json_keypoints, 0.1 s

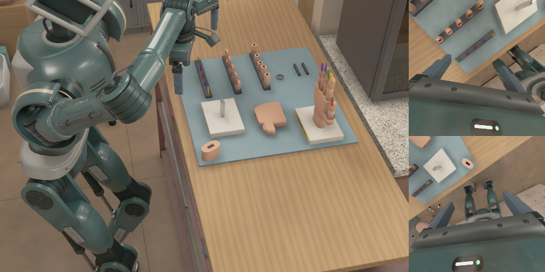R 351 -30 1218, 0 0 -100, 0 -100 0, 110. L 348 388 1064, 4 -25 -97, -48 -86 20, 110. Base. Camera 574 -1240 2215, -10 70 -70, 99 13 0
{"right": {"points": [351.3, -30.1, 1338.2, 351.3, 34.9, 1218.2, 351.2, -95.1, 1218.2]}, "left": {"points": [343.4, 417.4, 1179.8, 317.0, 332.2, 1076.5, 378.9, 443.5, 1050.7]}, "base": [0.0, 0.0, 0.000]}

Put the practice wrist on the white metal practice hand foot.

{"right": {"points": [351.2, -30.1, 1338.6, 351.2, 34.9, 1218.6, 351.1, -95.1, 1218.5]}, "left": {"points": [347.4, 404.6, 1172.3, 310.2, 319.5, 1072.3, 391.6, 416.8, 1043.7]}, "base": [-0.1, -0.3, 0.000]}
